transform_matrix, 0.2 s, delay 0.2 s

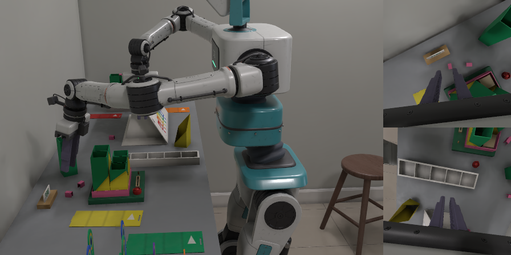R 397 -250 171, 1 1 -100, 100 2 1, 13. L 620 66 119, 22 -8 -97, -32 -95 0, 30. Base. Camera 293 1431 719, -5 -94 -34, -100 6 -2
right matrix: -0.020 1.000 0.007 0.397 1.000 0.019 0.005 -0.250 0.005 0.007 -1.000 0.171; gripper: 0.013
left matrix: 0.920 -0.322 0.224 0.620 -0.312 -0.947 -0.078 0.066 0.237 0.002 -0.971 0.119; gripper: 0.030
base: 0.000 0.000 0.000

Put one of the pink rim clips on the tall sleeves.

right matrix: -0.019 1.000 0.003 0.379 1.000 0.019 -0.005 -0.298 -0.005 0.002 -1.000 0.171
left matrix: 0.933 -0.264 0.247 0.629 -0.254 -0.965 -0.071 0.053 0.256 0.003 -0.967 0.063
